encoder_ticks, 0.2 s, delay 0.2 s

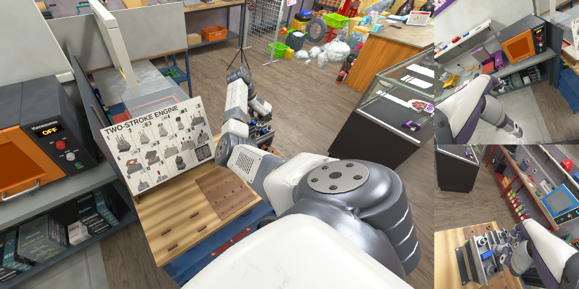R joints 50 17 48 58 -65 -106 91, 445 -639 272, 0 0 -100, -88 -48 0, 0, tips 18 36 106, 19 57 108, 7 46 61, -10 44 54, -22 43 50. L joints -11 65 51 118 83 -95 15, 395 466 514, 0 -17 -98, -100 -1 0, 96, tips 15 12 123, 21 -106 124, 4 -106 125, -13 -107 122, -28 -104 102. Torso joints 913. Base. Head -44 47. Camera 107 -56 825, 49 -48 -73, -70 -72 0
2613,2237,2597,2704,1305,836,3082,0,18,36,106,19,57,108,7,46,61,-10,44,54,-22,43,50,1917,2790,2624,3391,2993,963,2221,96,15,12,123,21,-106,124,4,-106,125,-13,-107,122,-28,-104,102,913,0,0,2048,1546,2582

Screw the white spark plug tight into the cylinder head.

2569,2215,2579,2784,1332,875,2966,6,18,32,106,17,62,108,7,45,62,-10,43,55,-22,42,50,1917,2789,2625,3391,2993,962,2220,96,15,12,123,21,-106,124,4,-106,125,-13,-107,122,-28,-104,102,913,0,0,2048,1547,2582
